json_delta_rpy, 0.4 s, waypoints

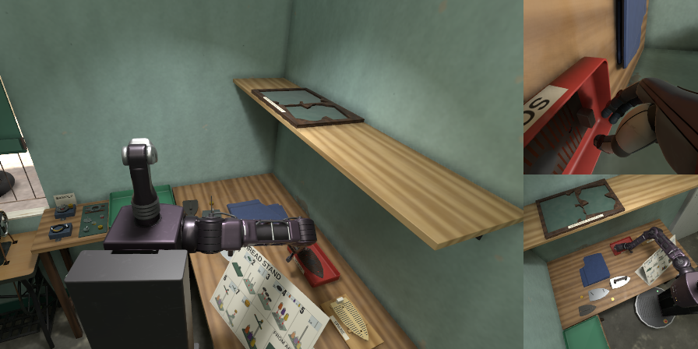R 423 -585 53, 19 -70 -69, 96 29 -4, 22, tips 13 22 105, 20 56 106, 6 57 105, -9 34 55, -18 33 49. Base. Camera -566 -212 1048, 85 -11 -51, -9 -99 8

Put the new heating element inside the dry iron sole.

{"arm": {"position": {"x": -141.8, "y": -40.4, "z": 20.5}, "rotation": {"roll": 1.0, "pitch": -1.3, "yaw": 1.7}, "thumb": {"thumb_x": 0.1, "thumb_y": -0.7, "thumb_z": 0.2}, "index": {"index_x": 0.5, "index_y": 0.5, "index_z": -0.7}, "middle": {"middle_x": 0.2, "middle_y": -0.1, "middle_z": -0.1}, "ring": {"ring_x": -0.3, "ring_y": 0.1, "ring_z": -0.3}, "little": {"little_x": 0.6, "little_y": 0.1, "little_z": -0.3}}, "base": {"forward": 0.1, "left": 0.0, "turn_left": 0.0}}
